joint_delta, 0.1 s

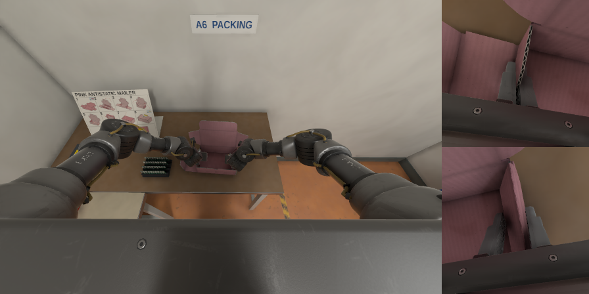R joints 56 10 -109 76 -38 -52 -35, 527 -76 836, 50 -2 -86, -7 -100 -2, 29. L joints 62 13 -121 74 -25 -41 -43, 557 127 822, 51 -3 -86, -7 -100 0, 2. Torso joints 937. Base. Head 0 58. Camera 114 2 1619, 53 0 -85, 0 -100 0

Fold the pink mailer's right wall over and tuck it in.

R495488498475502494499499 L490498478491548486483498 T499 B500500500
